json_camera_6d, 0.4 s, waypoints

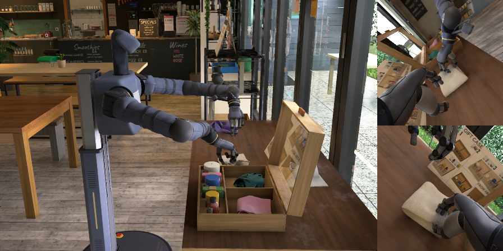R 188 175 1827, 13 94 32, 97 -19 14, 27, tips 15 26 124, 24 67 126, 6 68 125, -10 40 66, -22 39 60. L 229 35 1942, 2 98 19, -3 -19 98, 45, tips 15 -17 124, 24 -76 125, 7 -77 125, -10 -40 66, -22 -39 59. Base. Camera 743, -2 -95 -30
{"right": {"position": [0.188, 0.175, 1.827], "rotation": [-0.191, -0.288, 0.938, 0.973, -0.185, 0.141], "gripper": 0.027, "thumb": [0.015, 0.026, 0.124], "index": [0.024, 0.067, 0.126], "middle": [0.006, 0.068, 0.125], "ring": [-0.010, 0.040, 0.066], "little": [-0.022, 0.039, 0.060]}, "left": {"position": [0.229, 0.035, 1.942], "rotation": [-0.999, 0.022, -0.030, -0.033, -0.192, 0.981], "gripper": 0.045, "thumb": [0.015, -0.017, 0.124], "index": [0.024, -0.076, 0.125], "middle": [0.007, -0.077, 0.125], "ring": [-0.010, -0.040, 0.066], "little": [-0.022, -0.039, 0.059]}, "base": [0.000, 0.000, 0.000]}

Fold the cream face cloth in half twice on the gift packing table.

{"right": {"position": [0.195, 0.173, 1.828], "rotation": [-0.191, -0.288, 0.938, 0.977, -0.150, 0.152], "gripper": 0.013, "thumb": [0.015, 0.031, 0.124], "index": [0.024, 0.057, 0.126], "middle": [0.006, 0.060, 0.126], "ring": [-0.010, 0.040, 0.066], "little": [-0.021, 0.039, 0.060]}, "left": {"position": [0.229, 0.035, 1.942], "rotation": [-0.999, 0.022, -0.030, -0.033, -0.192, 0.981], "gripper": 0.045, "thumb": [0.015, -0.017, 0.124], "index": [0.024, -0.076, 0.125], "middle": [0.007, -0.077, 0.126], "ring": [-0.010, -0.040, 0.066], "little": [-0.022, -0.039, 0.059]}, "base": [0.000, 0.000, -0.001]}
